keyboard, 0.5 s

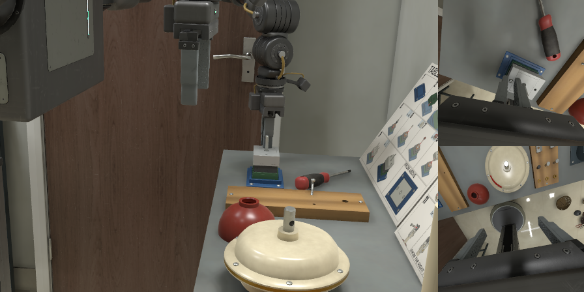R -27 150 791, 0 100 0, -11 0 -99, 110. L 124 358 1254, 0 100 0, 12 0 -99, 14. Base. Camera 444, 1 29 96, 100 -4 0

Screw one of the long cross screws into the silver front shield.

L> r1 s1 x14
